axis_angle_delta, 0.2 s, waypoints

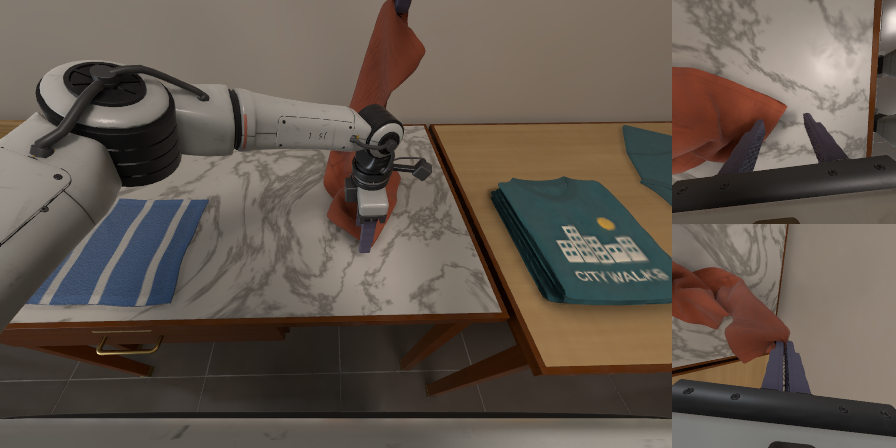R 699 -110 578, 67 1 -74, 74 1 67, 4. L 489 -62 208, -1 0 -100, -100 -3 1, 64. Base. Head 0 52. Camera 145 0 684, 62 0 -79, 0 -100 0

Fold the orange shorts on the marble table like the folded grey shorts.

right position: -0.1 0.0 0.1; rotation: 0.99 -0.07 0.12 0.1; gripper: 0.1
left position: 1.0 -1.5 -3.1; rotation: -0.12 -0.98 -0.18 1.2
base: 0.0 0.0 0.0
head: 0.0 -0.2
